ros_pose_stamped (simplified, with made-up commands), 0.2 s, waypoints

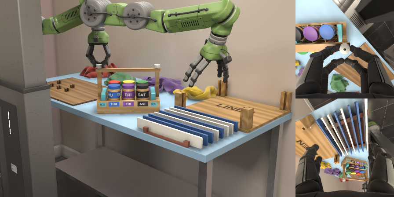R 290 -607 223, 11 33 -94, -95 31 0, 126, tips 18 -74 147, 18 74 147, -18 74 147, -18 -74 147. L 252 -42 209, 0 0 -100, -67 74 0, 20, tips 19 18 147, 18 -19 146, -18 -8 143, -18 8 143. Base. Camera -818 -1402 532, 69 67 -27, 70 -71 0
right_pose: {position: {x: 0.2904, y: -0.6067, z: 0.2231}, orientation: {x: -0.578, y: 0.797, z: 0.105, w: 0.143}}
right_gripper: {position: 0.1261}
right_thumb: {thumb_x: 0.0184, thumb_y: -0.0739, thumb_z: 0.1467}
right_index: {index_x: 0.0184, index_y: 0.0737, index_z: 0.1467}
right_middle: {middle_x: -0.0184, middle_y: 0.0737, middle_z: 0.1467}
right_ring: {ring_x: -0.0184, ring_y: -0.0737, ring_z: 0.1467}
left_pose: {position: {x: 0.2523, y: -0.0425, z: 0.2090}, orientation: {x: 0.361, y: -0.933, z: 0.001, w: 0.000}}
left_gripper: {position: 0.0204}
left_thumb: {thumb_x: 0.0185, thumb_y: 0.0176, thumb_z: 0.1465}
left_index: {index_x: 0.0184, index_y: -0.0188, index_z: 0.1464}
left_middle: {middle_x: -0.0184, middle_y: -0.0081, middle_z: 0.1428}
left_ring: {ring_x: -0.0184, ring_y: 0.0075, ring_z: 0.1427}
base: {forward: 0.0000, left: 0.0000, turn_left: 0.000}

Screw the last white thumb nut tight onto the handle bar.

right_pose: {position: {x: 0.2901, y: -0.6070, z: 0.2230}, orientation: {x: -0.578, y: 0.797, z: 0.105, w: 0.143}}
right_index: {index_x: 0.0184, index_y: 0.0736, index_z: 0.1467}
right_middle: {middle_x: -0.0184, middle_y: 0.0736, middle_z: 0.1467}
right_ring: {ring_x: -0.0184, ring_y: -0.0736, ring_z: 0.1467}
left_pose: {position: {x: 0.2557, y: -0.0499, z: 0.2097}, orientation: {x: 0.138, y: -0.990, z: 0.000, w: 0.001}}
left_gripper: {position: 0.0063}
left_thumb: {thumb_x: 0.0185, thumb_y: 0.0141, thumb_z: 0.1455}
left_index: {index_x: 0.0184, index_y: -0.0143, index_z: 0.1454}
left_middle: {middle_x: -0.0184, middle_y: -0.0142, middle_z: 0.1453}
left_ring: {ring_x: -0.0184, ring_y: 0.0137, ring_z: 0.1452}
base: {forward: -0.0001, left: 0.0000, turn_left: 0.000}
